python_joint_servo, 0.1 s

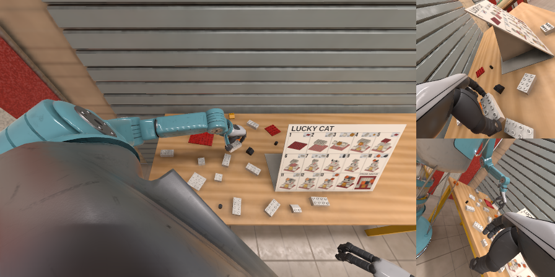R joints 3 50 -11 114 88 -70 -59, 343 -230 151, 3 17 -98, 17 97 17, 60, tips 15 10 125, 21 84 126, 4 85 125. L joints 22 46 -37 108 28 -60 31, 468 250 104, 0 -1 -100, -98 20 -1, 40, tips 15 -9 125, 15 -82 126, 6 -45 63. Torso joints 371. Base. Head 45 52. Camera 100 53 660, 43 43 -79, 71 -71 0
right.servo_j([0.061, 0.874, -0.195, 1.998, 1.538, -1.215, -1.038])
right.gripper.move(0.060)
right.move_thumb(0.015, 0.010, 0.125)
right.move_index(0.021, 0.084, 0.126)
right.move_middle(0.004, 0.085, 0.125)
left.servo_j([0.378, 0.797, -0.638, 1.893, 0.493, -1.043, 0.549])
left.gripper.move(0.040)
left.move_thumb(0.015, -0.009, 0.125)
left.move_index(0.015, -0.082, 0.126)
left.move_middle(0.006, -0.045, 0.063)
torso.move(0.371)
base.move(0.000, 0.000, 0.000)
head.move(0.786, 0.908)

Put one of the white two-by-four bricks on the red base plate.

right.move_thumb(0.015, 0.009, 0.125)
left.servo_j([0.298, 0.836, -0.536, 1.872, 0.417, -1.074, 0.717])
left.gripper.move(0.025)
left.move_thumb(0.015, -0.018, 0.124)
left.move_index(0.016, -0.073, 0.125)
